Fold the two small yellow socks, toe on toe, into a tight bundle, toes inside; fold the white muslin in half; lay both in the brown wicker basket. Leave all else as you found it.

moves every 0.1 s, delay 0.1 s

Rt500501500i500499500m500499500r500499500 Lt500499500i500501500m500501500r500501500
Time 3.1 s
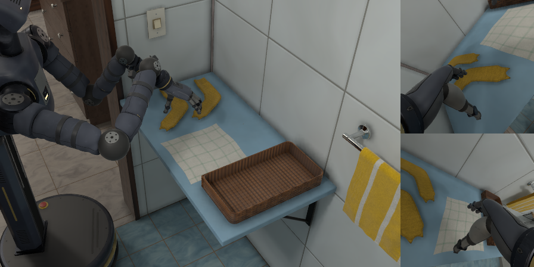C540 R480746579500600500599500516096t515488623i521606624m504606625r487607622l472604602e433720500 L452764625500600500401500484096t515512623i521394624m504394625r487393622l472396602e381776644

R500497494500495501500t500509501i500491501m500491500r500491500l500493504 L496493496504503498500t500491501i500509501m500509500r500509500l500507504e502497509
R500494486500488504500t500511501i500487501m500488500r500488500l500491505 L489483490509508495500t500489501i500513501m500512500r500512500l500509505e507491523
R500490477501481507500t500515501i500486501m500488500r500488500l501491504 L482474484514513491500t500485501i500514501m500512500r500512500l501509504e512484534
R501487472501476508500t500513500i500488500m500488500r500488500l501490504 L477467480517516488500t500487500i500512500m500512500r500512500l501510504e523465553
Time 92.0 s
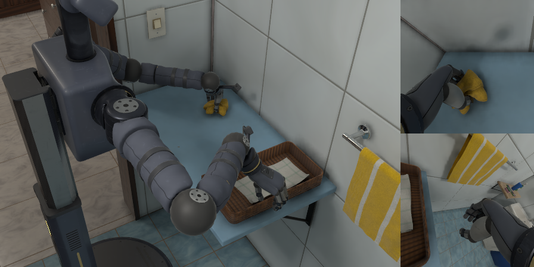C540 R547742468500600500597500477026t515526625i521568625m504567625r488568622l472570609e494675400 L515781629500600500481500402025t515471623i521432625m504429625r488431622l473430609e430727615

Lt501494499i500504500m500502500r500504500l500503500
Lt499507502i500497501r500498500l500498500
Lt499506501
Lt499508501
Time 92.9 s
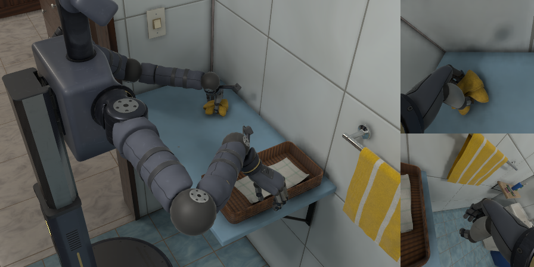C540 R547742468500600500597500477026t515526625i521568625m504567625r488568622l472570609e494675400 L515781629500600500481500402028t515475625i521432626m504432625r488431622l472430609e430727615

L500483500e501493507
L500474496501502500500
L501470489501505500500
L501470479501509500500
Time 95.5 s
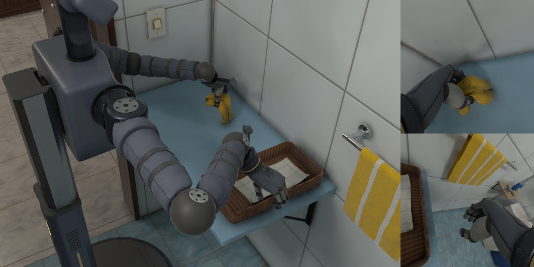C540 R547739468500600500597500477026t515526625i521568625m504567625r488568622l472570609e493672399 L517757611501600503455503411027t515474625i521432626m504432625r488431622l472430609e431719619

R499474500e499478500 L499474500e500477501
R500474500e499478500 L500475500e500478501
R500478500e500479500 L500478500e500479500
R500480500e500479500 L500480500e500479500
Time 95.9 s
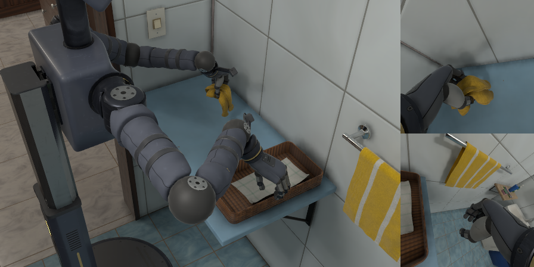C540 R547730468500600500597500477026t515526625i521568625m504567625r488568622l472570609e493664399 L517747611502600503455503411027t515474625i521432626m504432625r488431622l472430609e431712619

R500481500e501479500 L500482500e499480500
R500488500e502482501 L500488500e498483499
hold
hold
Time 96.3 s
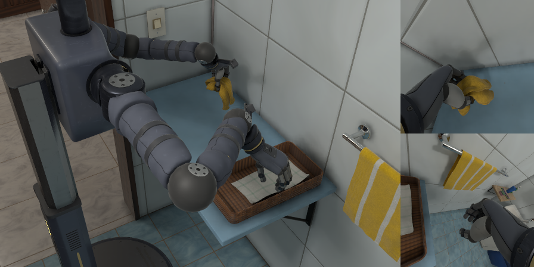C540 R547722468500600500597500477026t515526625i521568625m504567625r488568622l472570609e494656400 L517740611501600503455503411027t515474625i521432626m504432625r488431622l472430609e431703619

hold
hold
hold
hold
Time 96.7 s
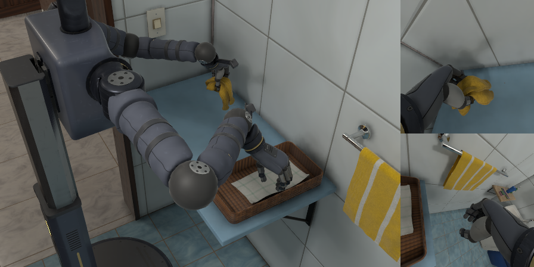C540 R547722468500600500597500477026t515526625i521568625m504567625r488568622l472570609e494655400 L517740611501600503455503411027t515474625i521432626m504432625r488431622l472430609e431703619

hold
hold
hold
hold
B500500498
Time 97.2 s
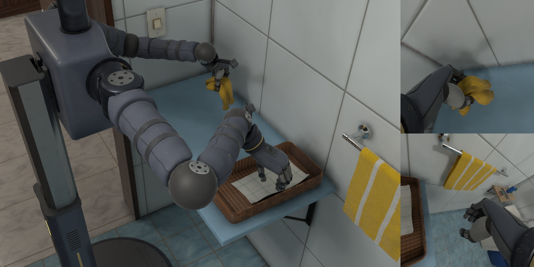C540 R547722468500600500597500477026t515526625i521568625m504567625r488568622l472570609e494655400 L517740611501600503455503411027t515474625i521432626m504432625r488431622l472430609e431703619

B500500495
B500500491
B500500489
B500500488
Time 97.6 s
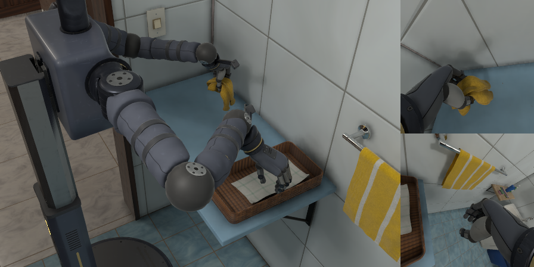C540 R546722465500600500597500475026t515526625i521568625m504567625r488568622l472570609e491655398 L519740608502600503453503412027t515474625i521432626m504432625r488431622l472430609e433703619

B500500486
B500500485
B500500484
B500500483
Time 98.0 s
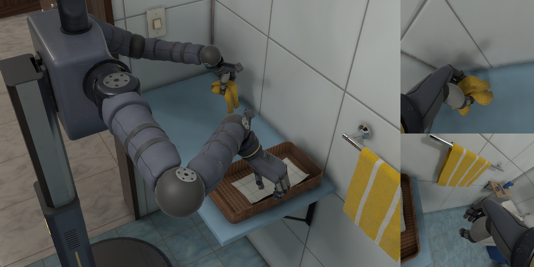C540 R544722460500600500596500471026t515526625i521568625m504567625r488568622l472570609e488655395 L523740604502600503450503414027t515474625i521432626m504432625r488431622l472430609e437703618

B500500483
B500500483
B500500484
B500500485
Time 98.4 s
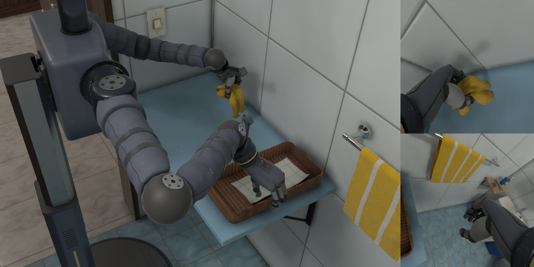C540 R541722452500600500594500466026t515526625i521568625m504567625r488568622l472570609e480655390 L528740597502600503445503417027t515474625i521432626m504432625r488431622l472430609e444703615

B500500487
B500500488
B500500489
B500500491
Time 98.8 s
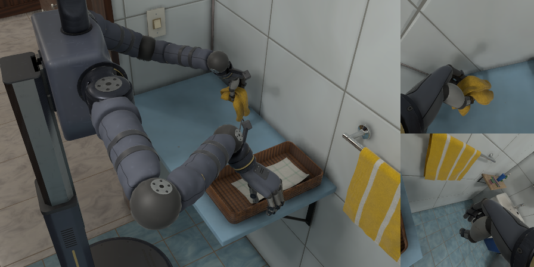C540 R539722447500600500593500462026t515526625i521568625m504567625r488568622l472570609e476655387 L532740592502600502442503419027t515474625i521432626m504432625r488431622l472430609e448703614

B500500494
hold
B500500496
B500500485
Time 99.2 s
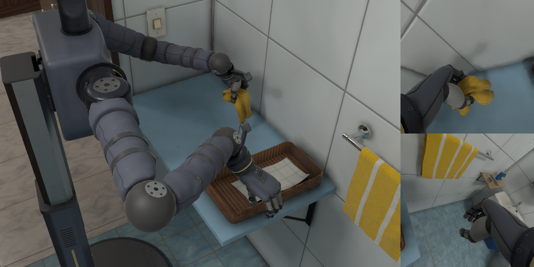C540 R538722445500600500592500461026t515526625i521568625m504567625r488568622l472570609e474655386 L533740591502600502441503420027t515474625i521432626m504432625r488431622l472430609e449703613

B500500467
R499500498 L500499498 B500500451
B500500443
R499500497 L500499497 B500500446
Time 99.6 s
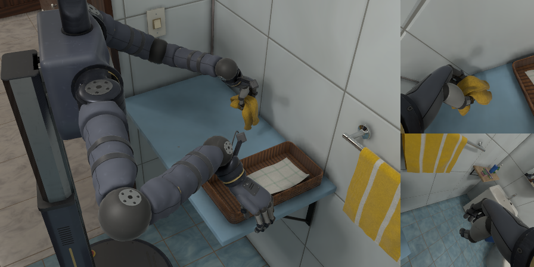C540 R530722431500600500587500451026t515526625i521568625m504567625r488568622l472570609e463655381 L541740577502600502432503427027t515474625i521432626m504432625r488431622l472430609e458703609

B500500457
B500500475
L500500504
R501499504 L500500504
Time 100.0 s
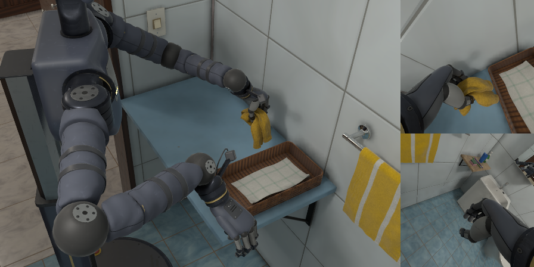C540 R520722417500600500581500442026t515526625i521568625m504567625r488568622l472570609e445655375 L548740561502600502425503434027t515474625i521432626m504432625r488431622l472430609e471703601

hold
hold
hold
hold
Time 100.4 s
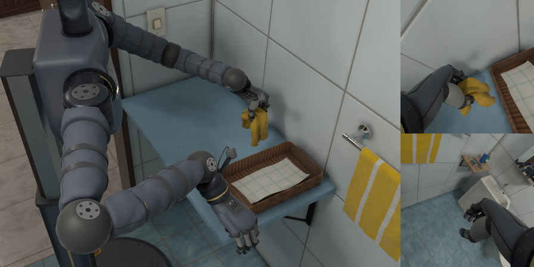C540 R521722418500600500582500442026t515526625i521568625m504567625r488568622l472570609e446655375 L547740562502600502425503434027t515474625i521432626m504432625r488431622l472430609e471703602

R500500500
hold
hold
hold
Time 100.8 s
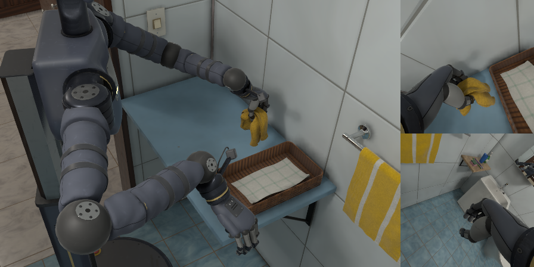C540 R521722418500600500582500442026t515526625i521568625m504567625r488568622l472570609e446655375 L547740562502600502425503434027t515474625i521432626m504432625r488431622l472430609e471703602

hold
hold
hold
hold
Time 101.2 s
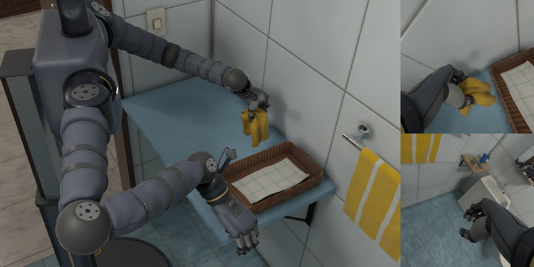C540 R521722418500600500582500442026t515526625i521568625m504567625r488568622l472570609e446655375 L547740562502600502425503434027t515474625i521432626m504432625r488431622l472430609e471703602

hold
hold
hold
hold
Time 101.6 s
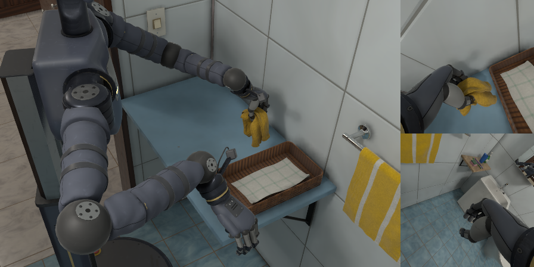C540 R521722418500600500582500442026t515526625i521568625m504567625r488568622l472570609e446655375 L547740562502600502425503434027t515474625i521432626m504432625r488431622l472430609e471703602

hold
hold
hold
hold
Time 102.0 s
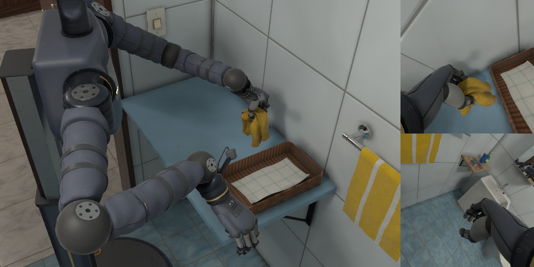C540 R521722418500600500582500442026t515526625i521568625m504567625r488568622l472570609e446655375 L547740562502600502425503434027t515474625i521432626m504432625r488431622l472430609e471703602

hold
hold
hold
hold
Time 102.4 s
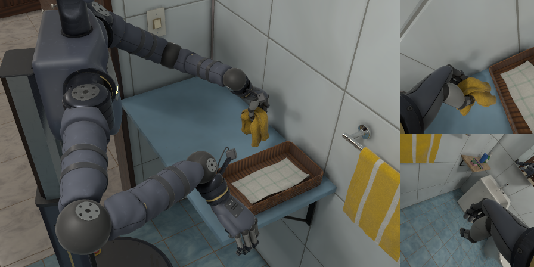C540 R521722418500600500582500442026t515526625i521568625m504567625r488568622l472570609e446655375 L547740562502600502425503434027t515474625i521432626m504432625r488431622l472430609e471703602

hold
hold
hold
hold
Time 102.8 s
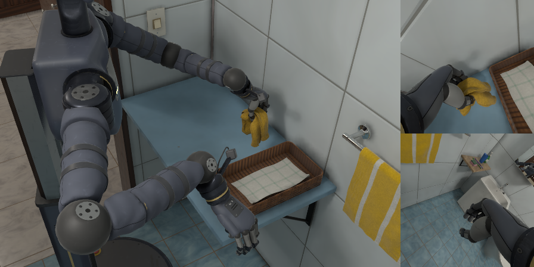C540 R521722418500600500582500442026t515526625i521568625m504567625r488568622l472570609e446655375 L547740562502600502425503434027t515474625i521432626m504432625r488431622l472430609e471703602

hold
hold
hold
hold
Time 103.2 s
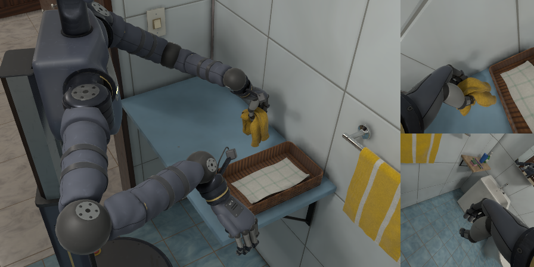C540 R521722418500600500582500442026t515526625i521568625m504567625r488568622l472570609e446655375 L547740562502600502425503434027t515474625i521432626m504432625r488431622l472430609e471703602

hold
hold
hold
hold
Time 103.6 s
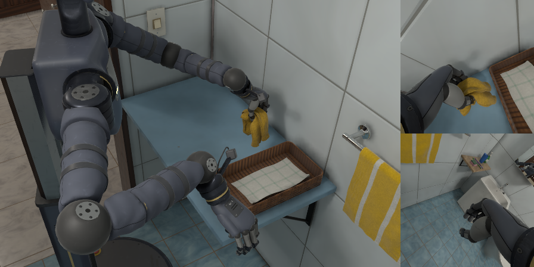C540 R521722418500600500582500442026t515526625i521568625m504567625r488568622l472570609e446655375 L547740562502600502425503434027t515474625i521432626m504432625r488431622l472430609e471703602

hold
hold
hold
hold
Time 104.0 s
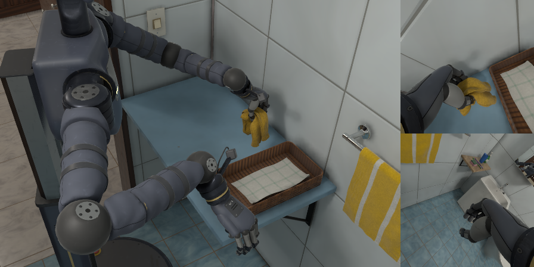C540 R521722418500600500582500442026t515526625i521568625m504567625r488568622l472570609e446655375 L547740562502600502425503434027t515474625i521432626m504432625r488431622l472430609e471703602

hold
hold
hold
L502513504499496501500
L504526508499493501500
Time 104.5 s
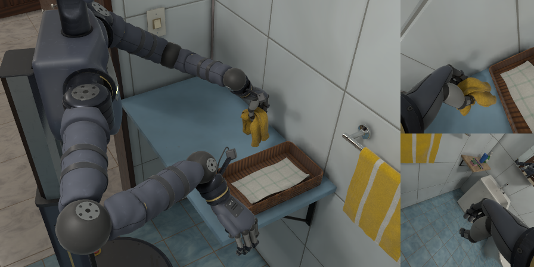C540 R521722418500600500582500442026t515526625i521568625m504567625r488568622l472570609e446655375 L547740562502600502425503434027t515474625i521432626m504432625r488431622l472430609e471703602

L501532511499493501500
L496531513499494501500
L489527516
L483523517
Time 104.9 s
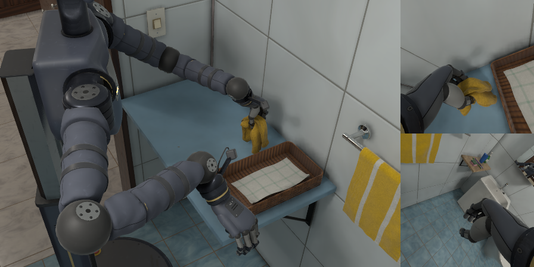C540 R521722418500600500582500442026t515526625i521568625m504567625r488568622l472570609e446655375 L548752566500600500432500427027t515474625i521432626m504432625r488431622l472430609e468707600

L481521517e482506517
L482522517e483504516
L483522517
L482522516
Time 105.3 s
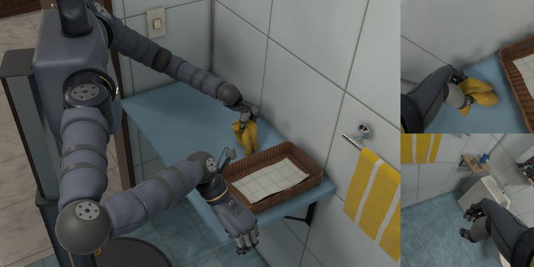C540 R521722418500600500582500442026t515526625i521568625m504567625r488568622l472570609e446655375 L539763574500600500432500427027t515474625i521432626m504432625r488431622l472430609e458710608

L482521516
L482520517
L481518518
L481516517
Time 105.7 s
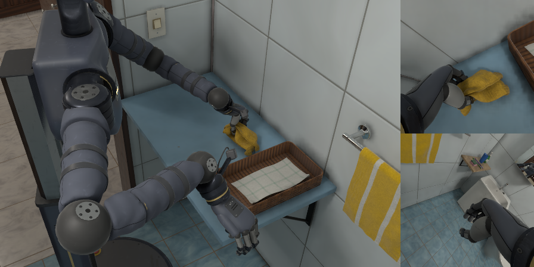C540 R521722418500600500582500442026t515526625i521568625m504567625r488568622l472570609e446655375 L532771581500600500432500427027t515474625i521432626m504432625r488431622l472430609e452712612

L482514516
L483512515
L484509515
L486507514
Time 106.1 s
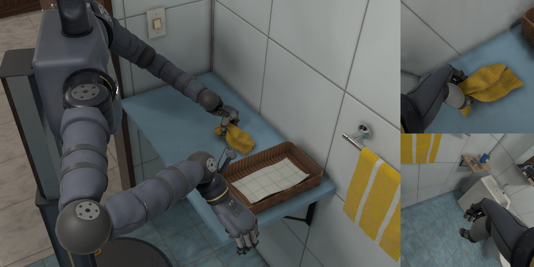C540 R521722418500600500582500442026t515526625i521568625m504567625r488568622l472570609e446655375 L523778588500600500432500427027t515474625i521432626m504432625r488431622l472430609e442712618

L491504508e494496508
hold
hold
hold
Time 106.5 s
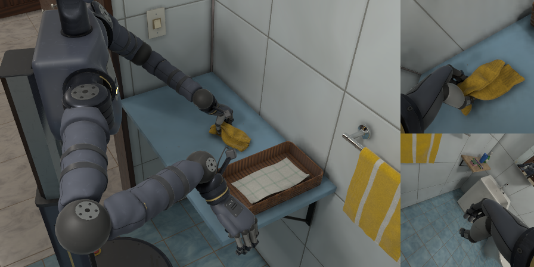C540 R521722418500600500582500442026t515526625i521568625m504567625r488568622l472570609e446655375 L520780591500600500432500427027t515474625i521432626m504432625r488431622l472430609e440711621

hold
hold
Lt500504500i500497500m500496500r500497500l500496500
Lt500512500i500488500m500488500r500489500l500488500
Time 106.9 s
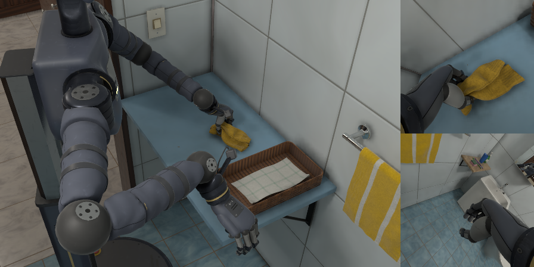C540 R521722418500600500582500442026t515526625i521568625m504567625r488568622l472570609e446655375 L520780591500600500432500427028t515475625i521431626m504431625r488431622l472429609e440711620

Lm500488500r500488500l500488500
L500499500
hold
hold
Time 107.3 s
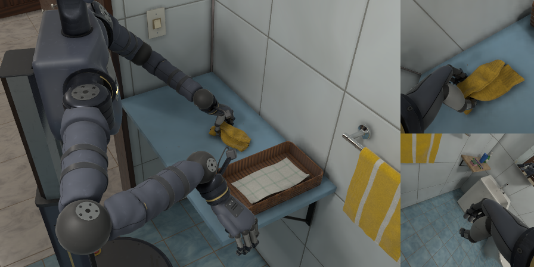C540 R521722418500600500582500442026t515526625i521568625m504567625r488568622l472570609e446655375 L520779591500600500432500427051t515486625i521420626m504420625r488419622l472417609e440711620

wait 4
L500497500
L500486500
L501474500500502500500
L502473499500512500500
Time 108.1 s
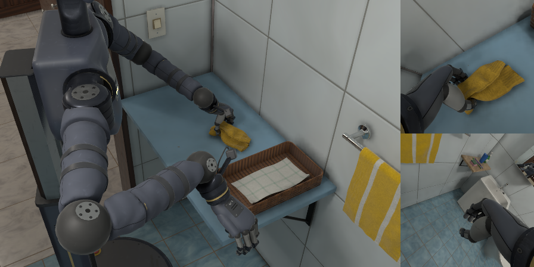C540 R521722418500600500582500442026t515526625i521568625m504567625r488568622l472570609e446655375 L520777591500600500432500427052t515486625i521420626m504420625r488419622l472417609e440710621

L503479497500523500500
L503486496499529501500
L504491496499531501500e495478520
L505495496500532500500e496478518
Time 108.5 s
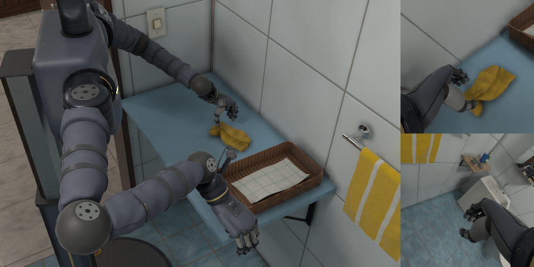C540 R521722418500600500582500442026t515526625i521568625m504567625r488568622l472570609e446655375 L522767590500600500414500449052t515486625i521420626m504420625r488419622l472417609e438704628

L505497496500532500500e497480515
L504499496499531500500e499481512
L504499497499531500500
L504499497500532500500
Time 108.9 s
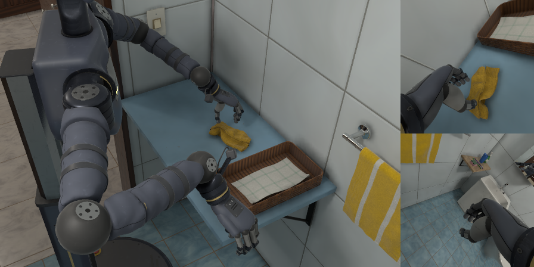C540 R521722418500600500582500442026t515526625i521568625m504567625r488568622l472570609e446655375 L524766588499600500400499495052t515486625i521420626m504420625r488419622l472417609e438695635

L504499496500532500500
L504499496499531500500
L505499497499530500500e519479502
L505499497500526500500e518483500
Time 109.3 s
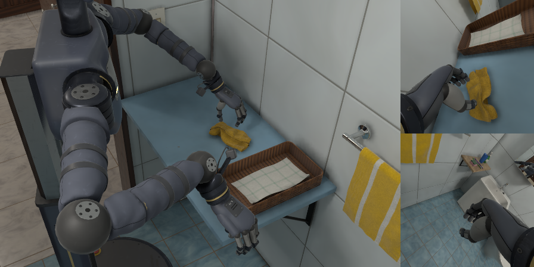C540 R521722418500600500582500442026t515526625i521568625m504567625r488568622l472570609e446655375 L525766587499600500411499546052t515486625i521420626m504420625r488419622l472417609e444684638

L503499497500521500500e512492498
L501499498500512500500
hold
L499500500
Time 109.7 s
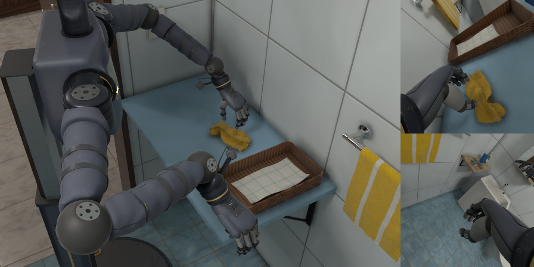C540 R521722418500600500582500442026t515526625i521568625m504567625r488568622l472570609e446655375 L527765586500600500425500567052t515486625i521420626m504420625r488419622l472417609e448682637

hold
hold
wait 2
L500500499
hold
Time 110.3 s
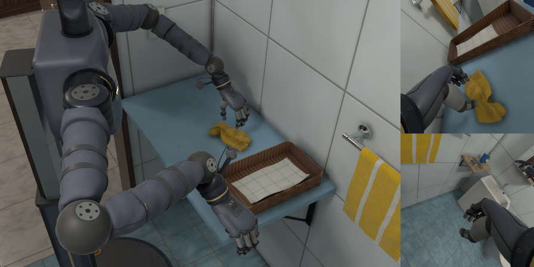C540 R521722418500600500582500442026t515526625i521568625m504567625r488568622l472570609e446655375 L527765586500600500426499567052t515486625i521420626m504420625r488419622l472417609e448682637

hold
hold
L499512501499501499500
L498522501
L498524501
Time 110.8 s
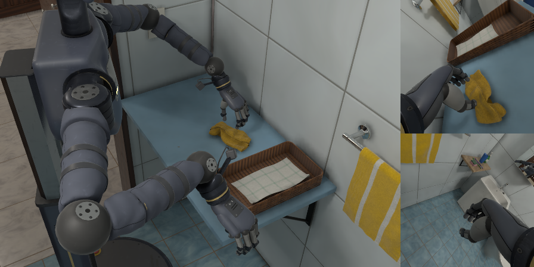C540 R521722418500600500582500442026t515526625i521568625m504567625r488568622l472570609e446655375 L527767586500600500426500567052t515486625i521420626m504420625r488419622l472417609e448684636

L499520501500501499500
L499517501
L499514500
L499513500
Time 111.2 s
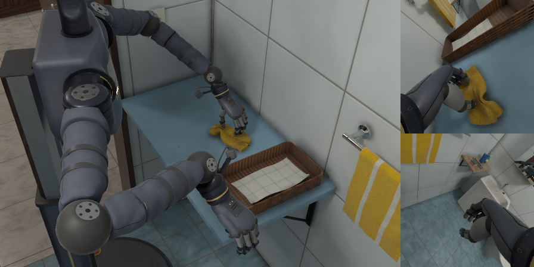C540 R521722418500600500582500442026t515526625i521568625m504567625r488568622l472570609e446655375 L526776586501600499427501568052t515486625i521420626m504420625r488419622l472417609e448689634

L500511500
L500507500
L500503500
hold
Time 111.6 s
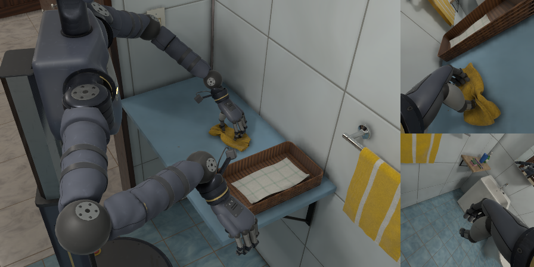C540 R521722418500600500582500442026t515526625i521568625m504567625r488568622l472570609e446655375 L526780586501600499427501568052t515487625i521420626m504420625r488419622l472417609e448691632

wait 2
Lt500495500i500504500m500504501r500504500l500503500
Lt500494500i500505500r500505500l500504500
Li500505500m500505500r500505500l500504500
Lt500494500i500506500m500506500r500505500l500504500
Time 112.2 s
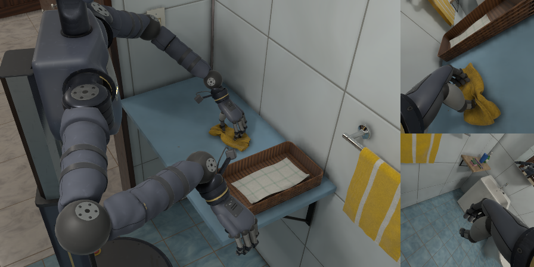C540 R521722418500600500582500442026t515526625i521568625m504567625r488568622l472570609e446655375 L526780586501600499427501568048t515485625i521423626m504422626r488422622l472420609e449691632

Li500506500m500506500r500506500l500504500
Lt500495500i500506500m500505500r500506500l500504500
Lt500495500i500506500m500506500r500506500l500504500
Lt500494500i500506500m500506500r500506500l500505500
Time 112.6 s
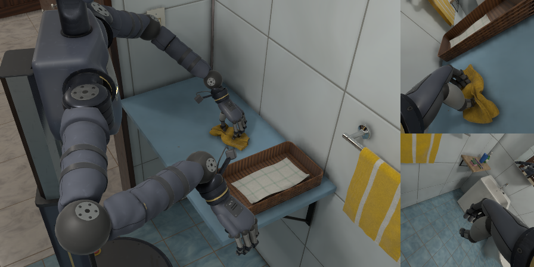C540 R521722418500600500582500442026t515526625i521568625m504567625r488568622l472570609e446655375 L526780586501600499427501568038t515481625i521429626m504429626r488428622l472424609e449691632

Lt500494500i500506500m500505500r500506500l500505500
Lt501493500i500507500m500506500r500506500l500505500
Lt501492500i500507500m500506500r500506500l500505500
Lt501492499i500507499m500505500r500506500l500505500
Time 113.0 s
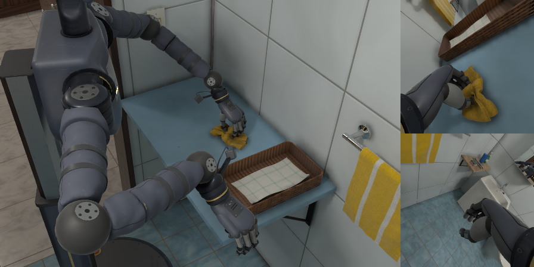C540 R521722418500600500582500442026t515526625i521568625m504567625r488568622l472570609e446655375 L526780586501600499427501568028t514478625i521435626m504435626r488436622l472430609e449691632

Lt500491499i500508499m500506500r500506499l500506500
Lt500492499i500507499m500506499r500506499l501506500
Lt500493500i500506500m500506500r500506500l501506500
Lt501498500i500506500m500506500l500506500
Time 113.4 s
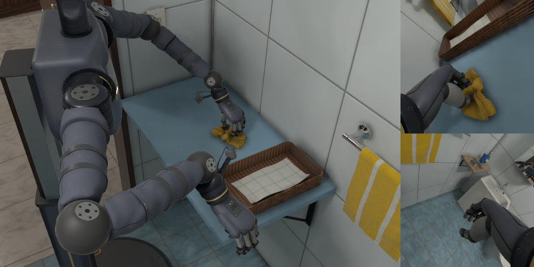C540 R521722418500600500582500442026t515526625i521568625m504567625r488568622l472570609e446655375 L526780586501600499427501568015t514472625i521442626m504442626r488443621l472437609e449691632

Li500507499m500505500r500504500l500506500
Li500508498m500507499r500505500l500506500
Lt500497499i500508498m500507499r500505500l500506500
Lm500507499r500505500l500506500
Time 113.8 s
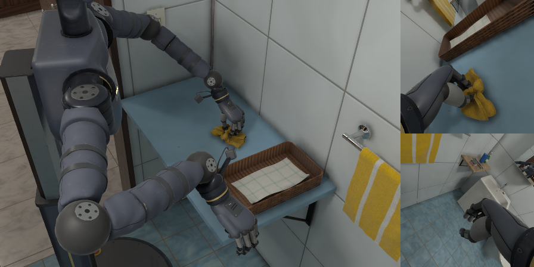C540 R521722418500600500582500442026t515526625i521568625m504567625r488568622l472570609e446655375 L527780586501600499427502568012t515473626i522447626m504446626r488448622l472444610e449691632

Lt501485497i499506498m500503498l500505500
Lt503469490i498513494m501507496
Lt505455480i497521489m501511493
Lt506453477i497524488m501513493
